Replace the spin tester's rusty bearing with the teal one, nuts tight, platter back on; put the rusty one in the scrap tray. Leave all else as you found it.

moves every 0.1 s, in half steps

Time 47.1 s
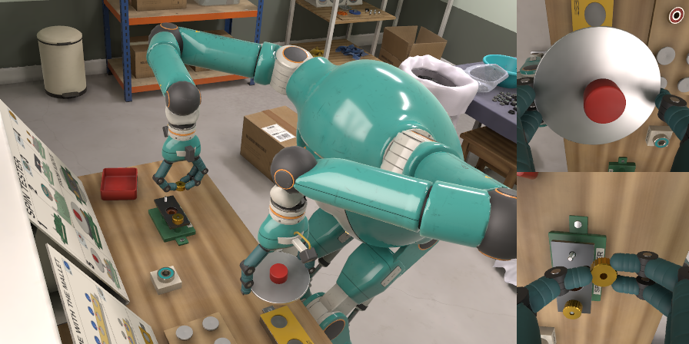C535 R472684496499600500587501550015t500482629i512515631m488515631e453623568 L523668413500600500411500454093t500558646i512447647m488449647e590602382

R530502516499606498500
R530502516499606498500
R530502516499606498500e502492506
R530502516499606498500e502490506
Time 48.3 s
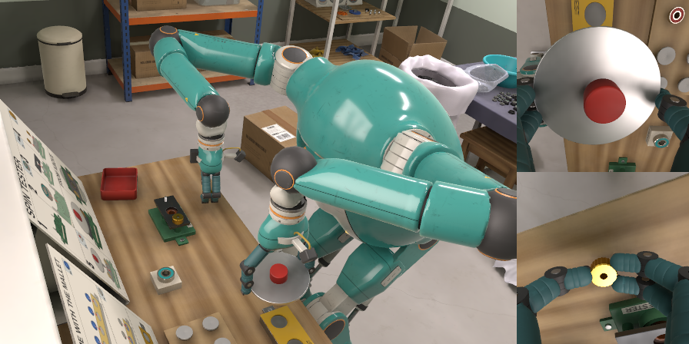C535 R487696504500600500522500403015t500482629i512515631m488515631e453626569 L523668413500600500411500454093t500558646i512447647m488449647e590603382

R500532500498500501500t500505498i500494496m500494496
R500514500
hold
Rm500494497
hold
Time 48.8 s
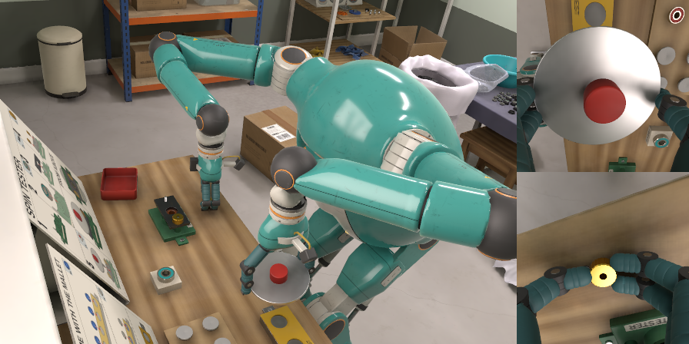C535 R487700504500600500522500402015t500482629i512514631m488515630e453629569 L523668413500600500411500454093t500558646i512447647m488449647e590603382

Rt500504499i500495498m500495498
R500500500t500501499i500498499m500498499
Rt500499500i500501500m500501500
Rt500498500i500502500m500502500
Rt500497500i500504500m500504500
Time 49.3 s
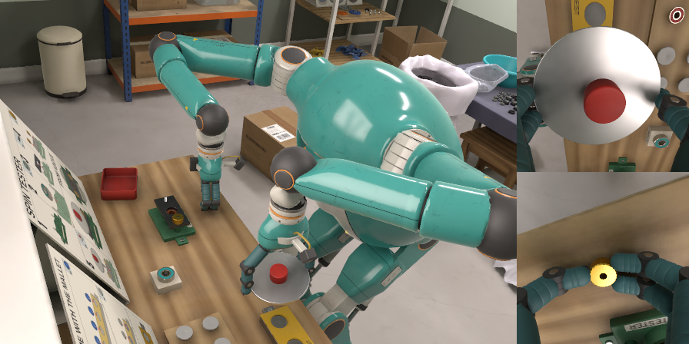C535 R487700504500600500522500402018t500481629i512515631m488516631e453629569 L523668413500600500411500454093t500558646i512447647m488449647e590603382

Rt500496500i500505500m500505500
Rt500495500i500507500m500507500
Rt500497500m500505500
hold
